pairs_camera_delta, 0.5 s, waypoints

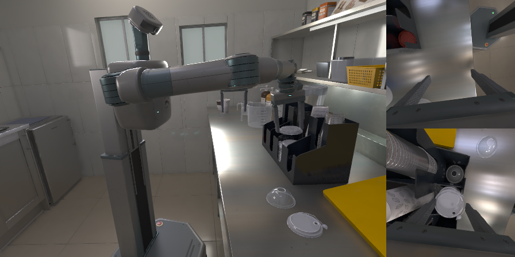R 434 -3 945, 18 94 29, -98 17 9, 93. L 256 -118 1320, 6 95 30, -100 4 5, 128. Base. Camera 494, -6 -95 -30

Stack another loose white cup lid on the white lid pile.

R: position x=+8 y=+31 z=+7 grip=-2 | L: position x=+0 y=+0 z=-1 rotation rx=-0.3 ry=-0.1 rz=-0.4 | base forward=+0 left=+0 turn_left=+0.0
